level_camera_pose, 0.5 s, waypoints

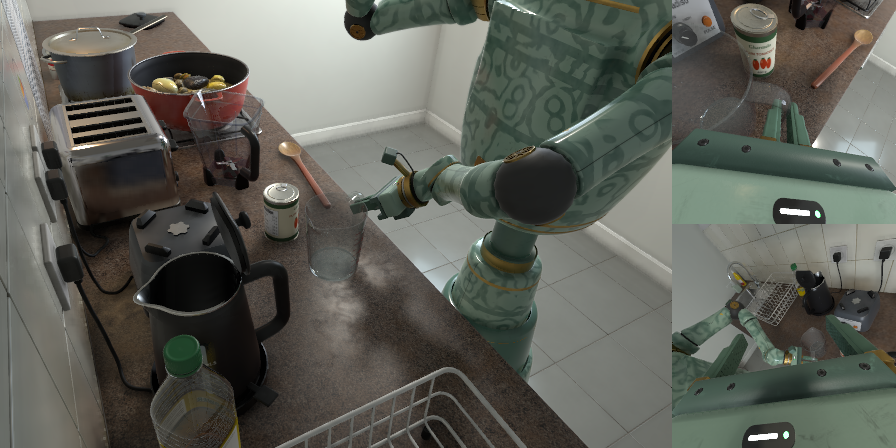R 67 145 918, -16 43 -89, -92 27 29, 110. L 82 579 816, -69 60 40, 53 5 85, 9. Camera 1588, 4 61 79, 100 -6 0
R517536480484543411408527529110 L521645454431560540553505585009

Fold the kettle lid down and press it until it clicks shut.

L521645454430560540553505585028
